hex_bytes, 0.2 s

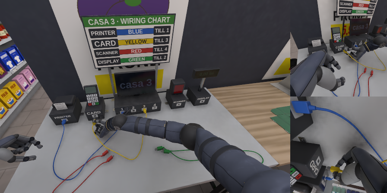R -281 570 450, -91 6 42, 2 100 -10, 3, tips 15 33 124, 16 57 125, 7 45 63, -11 43 56, -22 42 51. L -406 455 227, 64 76 11, 4 11 -99, 13, tips 14 -27 124, 15 -67 125, 7 -44 74, -10 -40 66, -21 -39 59. Base. Head -12 40. Camera 632, 0 64 77, 100 0 0

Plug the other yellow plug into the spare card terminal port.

8578778AE82D8AE7F4FF3800800800800800800800800800800800800800800800800800800800800800DC8800800800800800800800800800800800800800800800800800800800800
